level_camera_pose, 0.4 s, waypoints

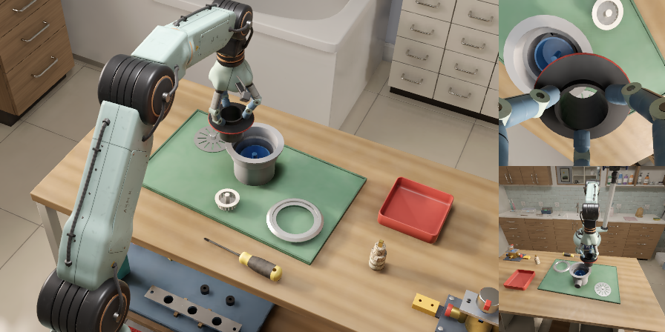R -40 1073 1222, -1 100 0, -99 -1 15, 50, tips 0 -33 146, 30 17 146, -28 16 146. Base. Camera 1277, 0 71 70, 100 0 0
R490768555499600500401499515050t500500500i500500500m500500500 B500500500

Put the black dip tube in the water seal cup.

R503770556500600500401500515035t500512496i485490494m515493494
